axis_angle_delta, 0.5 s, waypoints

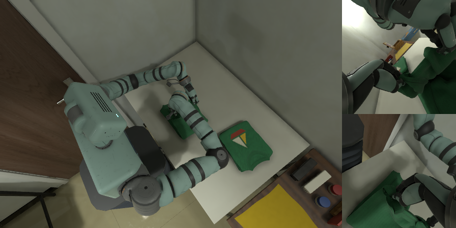R 356 69 922, 1 -30 -95, -4 95 -30, 0, tips 16 37 102, 18 49 106, 3 45 105. L 476 71 923, 2 -29 -96, -5 95 -29, 0, tips 14 -36 102, 18 -48 106, 3 -45 105. Base. Camera 207 -332 1859, 12 40 -91, 84 -53 -12

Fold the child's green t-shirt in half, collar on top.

right position: -0.2 4.3 -3.4; rotation: -1.00 -0.10 -0.01 6.3; thumb: 0.7 4.3 -3.8; index: -0.4 -3.7 -2.6; middle: 0.1 -1.8 -1.2
left position: -0.2 4.4 -3.4; rotation: -1.00 -0.01 0.00 6.7; thumb: 0.8 -4.4 -3.9; index: -0.3 3.7 -2.7; middle: 0.1 1.8 -1.2
base: 0.0 0.0 0.0
